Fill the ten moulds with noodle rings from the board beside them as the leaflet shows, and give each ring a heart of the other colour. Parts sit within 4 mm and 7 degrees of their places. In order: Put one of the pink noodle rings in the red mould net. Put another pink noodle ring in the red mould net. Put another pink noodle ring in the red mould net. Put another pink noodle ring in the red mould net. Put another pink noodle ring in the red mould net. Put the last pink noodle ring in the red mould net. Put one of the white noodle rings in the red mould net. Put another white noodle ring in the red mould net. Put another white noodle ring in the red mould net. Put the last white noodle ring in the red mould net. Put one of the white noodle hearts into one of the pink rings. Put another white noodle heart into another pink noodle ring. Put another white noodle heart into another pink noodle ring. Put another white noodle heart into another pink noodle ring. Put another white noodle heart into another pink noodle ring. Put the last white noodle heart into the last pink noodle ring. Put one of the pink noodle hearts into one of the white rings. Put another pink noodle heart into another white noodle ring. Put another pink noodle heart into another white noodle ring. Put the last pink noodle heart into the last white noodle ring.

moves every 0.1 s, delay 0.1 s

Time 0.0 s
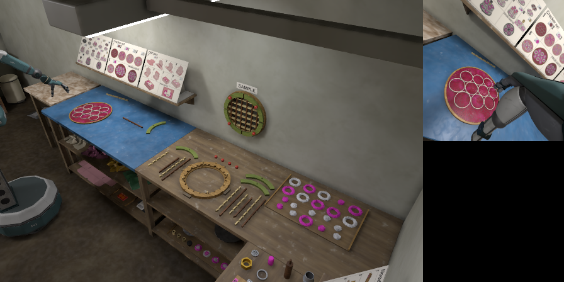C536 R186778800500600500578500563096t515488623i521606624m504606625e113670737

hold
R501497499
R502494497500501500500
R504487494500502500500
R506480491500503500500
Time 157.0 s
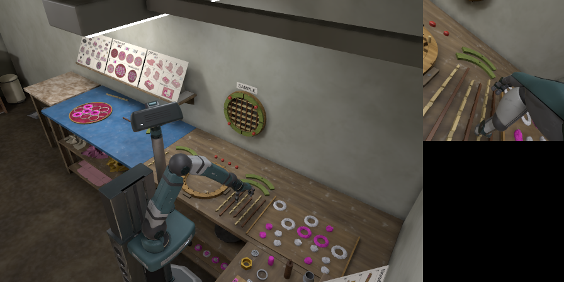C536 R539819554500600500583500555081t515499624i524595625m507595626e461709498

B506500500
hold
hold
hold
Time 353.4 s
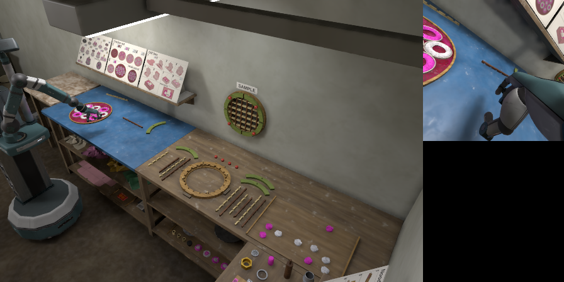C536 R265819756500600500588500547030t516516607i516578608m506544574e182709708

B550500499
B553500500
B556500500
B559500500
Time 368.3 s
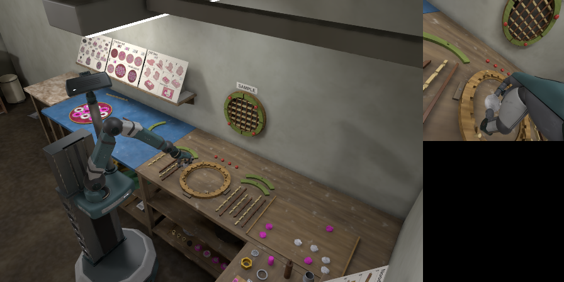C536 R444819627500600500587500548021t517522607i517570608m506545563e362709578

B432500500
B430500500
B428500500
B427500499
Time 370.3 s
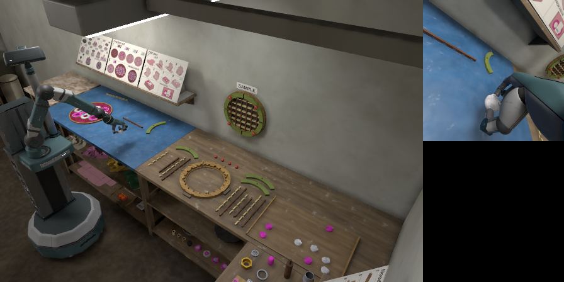C536 R316819723500600500588500548021t517522607i517570608m506545563e233709674

B432500500
B434500500
B436500500
B439500500
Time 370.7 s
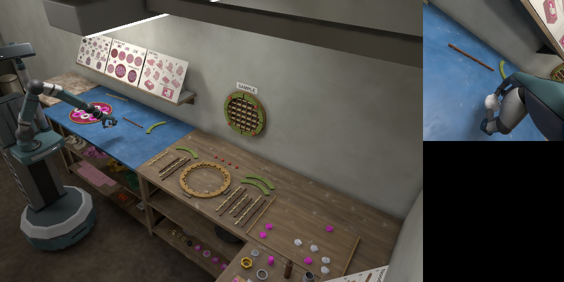C536 R292819741500600500588500548021t517522607i517570608m506545563e210709691

B441500500
Rt502505498 B443500500
B445500499
B448500499
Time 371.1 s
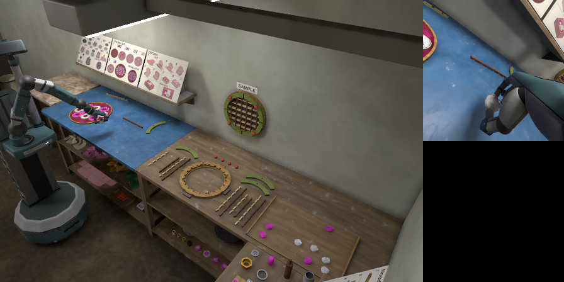C536 R272819756500600500588500548020t518522607i517570607m506545563e190709706

B451500500
B454500500
B457500500
Rt499505499 B460500500
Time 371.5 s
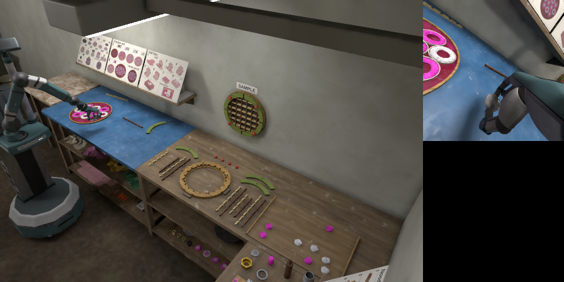C536 R256819768500600500588500548020t519522606i517570607m506545563e174709718

B463500500
B466500500
B469500500
B473500500
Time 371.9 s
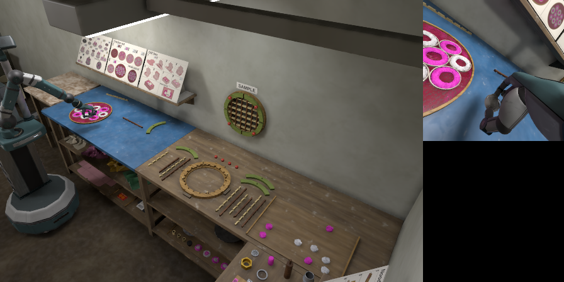C536 R244819777500600500588500548020t518522607i517570608m506545563e162709727

B477500500
B480500500
B483500500
B487500500
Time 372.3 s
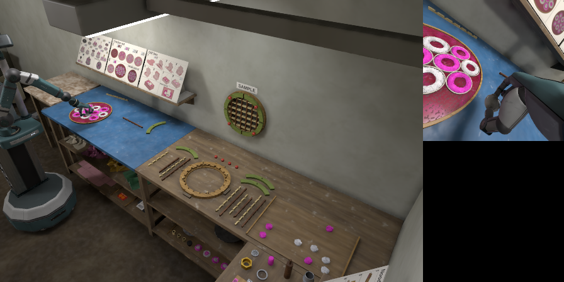C536 R237819782500600500588500548020t518522607i517570608m506545563e154709733

B491500500
B495500500
hold
hold
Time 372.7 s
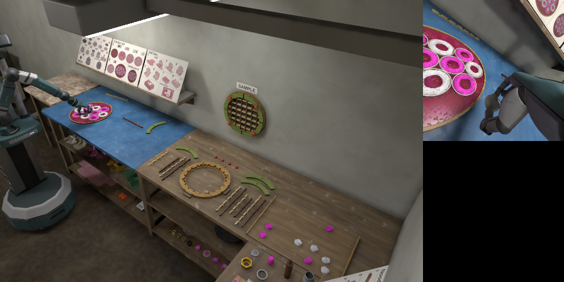C536 R235819784500600500588500548020t518522607i517570608m506545563e152709734

hold
R496501504500499500500
R491502509500498500500
R484504516500496500500
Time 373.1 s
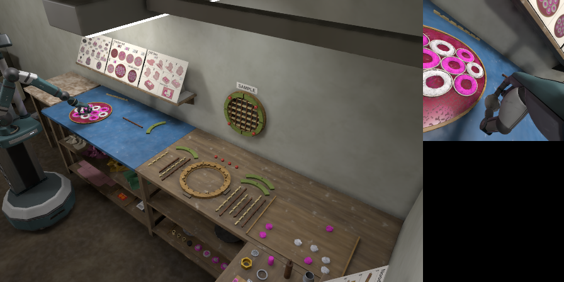C536 R233819785500600500587500550020t518522607i517570608m506545563e152709735

R476506523500493500500
R469508530500491500500
R464509535500490500500
R461510538500489500500
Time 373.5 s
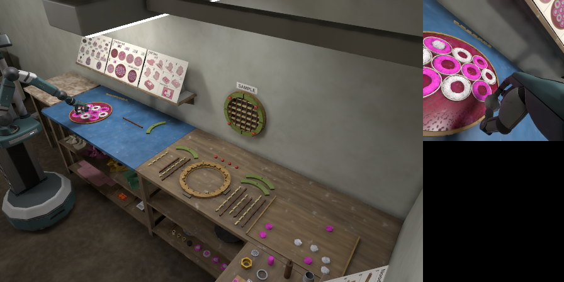C536 R221823797500600500580500560020t518522607i517570608m506545563e149709738

R460511539500488500500
R461512539500488500500
R463512537501489501500
R468512531501492501500
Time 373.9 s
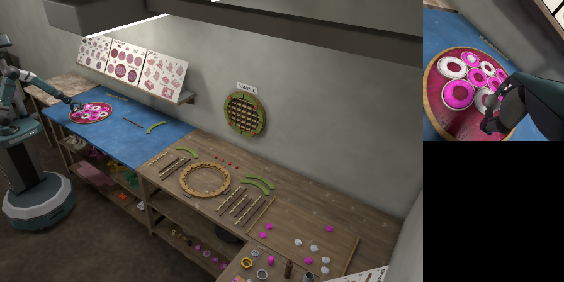C536 R205828812500600500568500573020t518522607i517570608m506545563e146710745

R475512524501493500500
R484511516500495500500
R490509509
R495504504
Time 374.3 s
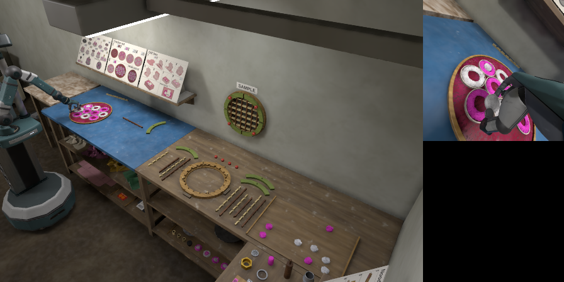C536 R197832819500600500563500578020t518522607i517570608m506545563e146713750

R498501502501500500500
R499500501
hold
hold
hold
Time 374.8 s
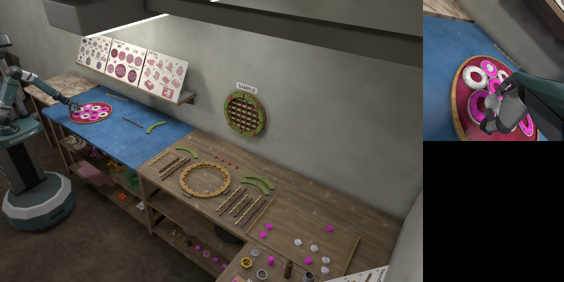C536 R197833820500600500563500578020t518522607i517570608m506545563e146713750

R501505502
R502510503
R503512504
R502512504
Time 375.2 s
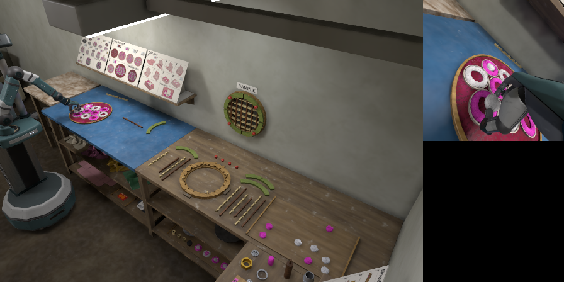C536 R198836821500600500563500578020t518522607i517570608m506545563e148715753

R501511502
R501508501
R501505500
R500502500
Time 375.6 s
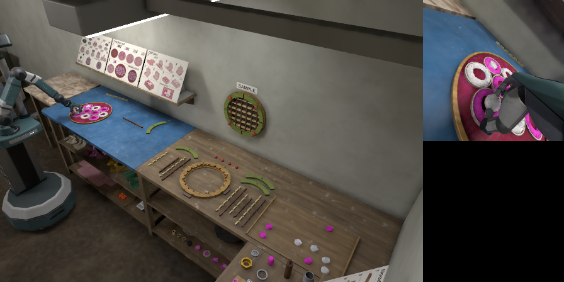C536 R198840822500600500563500578020t518522607i517570608m506545563e150717755

R500501500
Rt499505498
hold
hold
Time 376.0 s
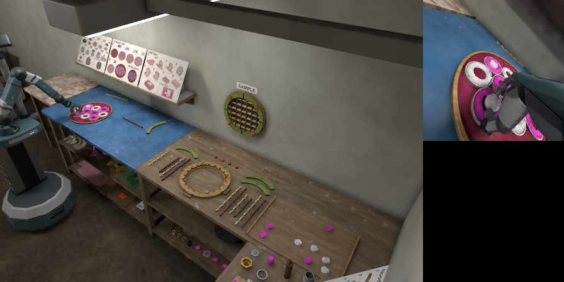C536 R198840822500600500563500578020t517522607i517570608m506545563e150717755

R500499500t500503499i501497499
R500498500t501500500i500499500
R500496500t500498500i499502500
R499495500t499495501i499504500
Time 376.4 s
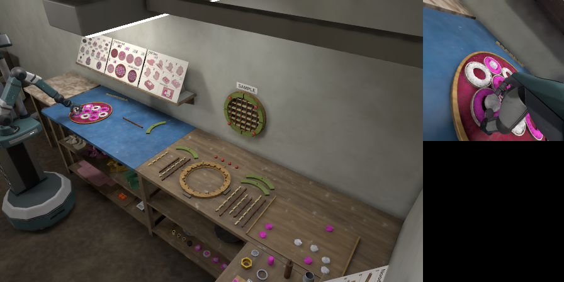C536 R198839822500600500563500578023t517521607i517572608m506545563e149717755

R499492500t498493501i499507500m500499503
R500488499t498494500i499506499m500499507
R502480498t499497500m500499509
R505473495500501500500i500501500m500499507
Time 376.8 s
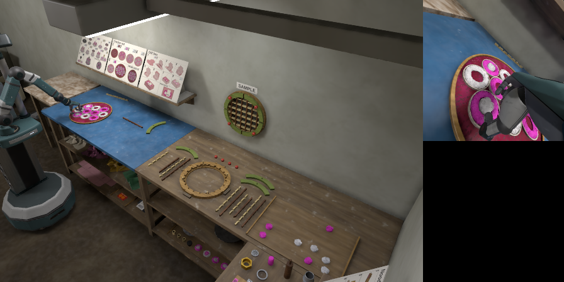C536 R198834821500600500563500578031t516515607i516578607m506544569e147714752

R512469486500504500500t500501499m500500505
R519469477500506500500
R527475469499508500500t500501500
R532484464499510500500m500500501
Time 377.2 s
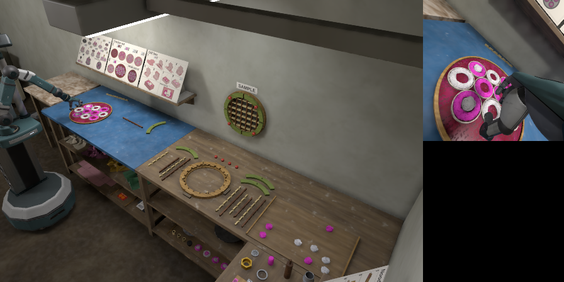C536 R208821811500600500571500571030t516516607i516578608m506543573e144709743

R534491462500511500500
R535495461500511500500
R536498459499511500500
R536500459499511500500
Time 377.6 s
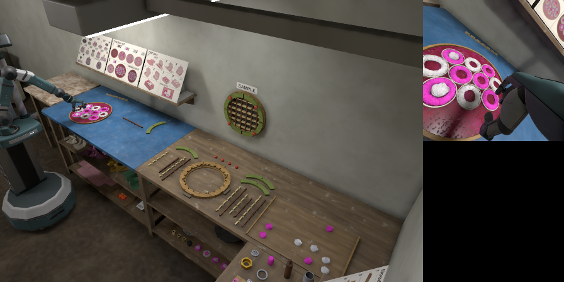C536 R221819797500600500580500560030t515516607i516578608m506543574e147708737

R534500461500511500500
R531500464500510500500
R526500469500508500500
R522500475500506499500
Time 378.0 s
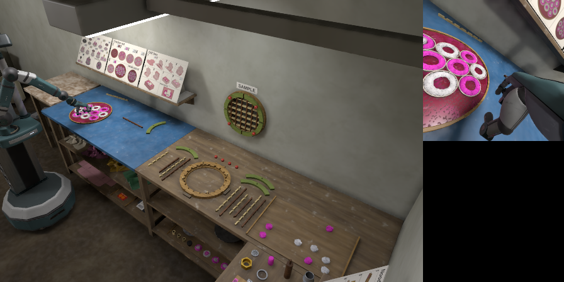C536 R234819783499600500588500547030t515516607i516578608m506543574e151709734

R515500482499504499500
R509501488499502500500
R505500493
hold
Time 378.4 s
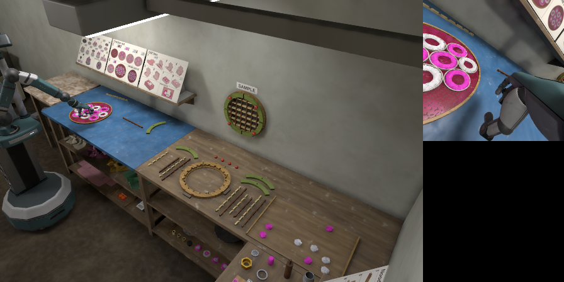C536 R238819778500600500590501544030t515516607i516578608m506543574e153710732

hold
hold
R500500500
B503500500
B506500500
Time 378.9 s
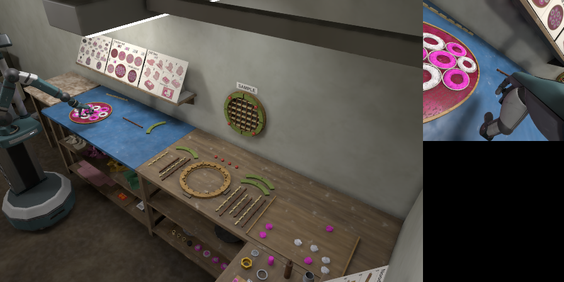C536 R239819778500600500590500544030t515516607i516578608m506543574e154709732

B510500500
B513500500
B517500500
B520500500
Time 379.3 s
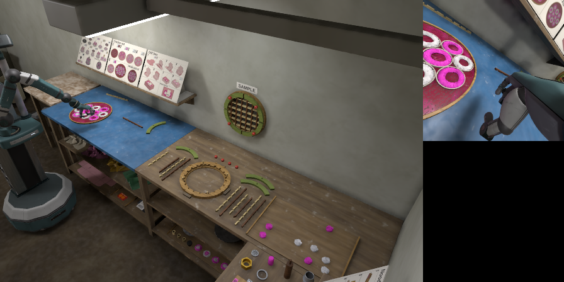C536 R244819774500600500590500544030t515516607i516578608m506543574e158709729

B523500500
B526500500
B530500500
B533500500
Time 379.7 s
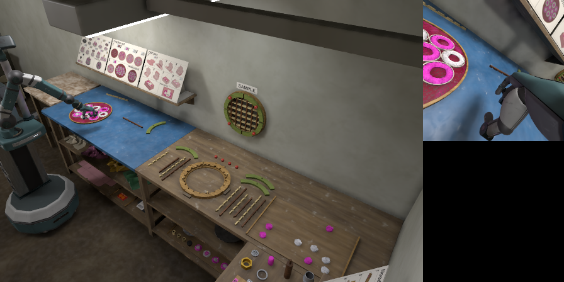C536 R252819767500600500590500544030t515516607i516578608m506543574e167709722

B536500500
B539500500
B542500500
B545500500
